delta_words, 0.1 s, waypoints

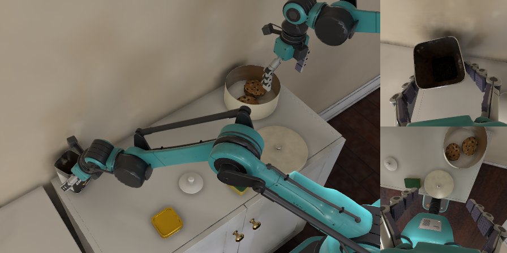R 273 935 899, 0 100 0, 81 0 59, 116. L -355 1171 719, -46 84 28, 53 0 85, 100. Camera 2045, 0 79 61, 100 0 0

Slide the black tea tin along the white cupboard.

R right 0 tipaway 0 L up 1 near 1 close 34
